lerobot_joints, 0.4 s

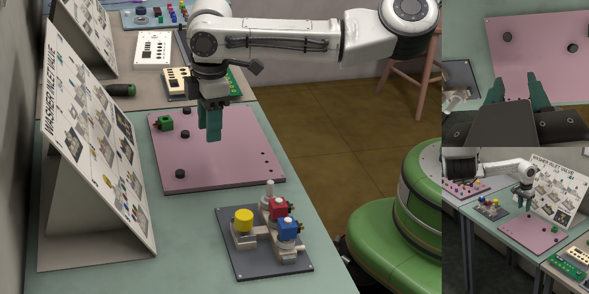R joints -36 58 84 79 -58 -89 -24, 831 -89 98, -1 0 -100, -31 -95 0, 41. Torso joints 553. Base. Camera 1449 757 744, -51 -66 -55, -80 60 2
{"j1.pos": -35.6, "j2.pos": 57.9, "j3.pos": 84.1, "j4.pos": 78.8, "j5.pos": -57.5, "j6.pos": -89.3, "j7.pos": -23.9, "grip.pos": 44, "t1.pos": 553.2, "forward.pos": 0.0, "left.pos": 0.0, "turn_left.pos": 0.0}

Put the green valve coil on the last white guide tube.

{"j1.pos": -21.2, "j2.pos": 56.8, "j3.pos": 81.0, "j4.pos": 72.8, "j5.pos": -55.8, "j6.pos": -88.1, "j7.pos": -34.6, "grip.pos": 44, "t1.pos": 553.3, "forward.pos": 0.2, "left.pos": 0.0, "turn_left.pos": 0.0}
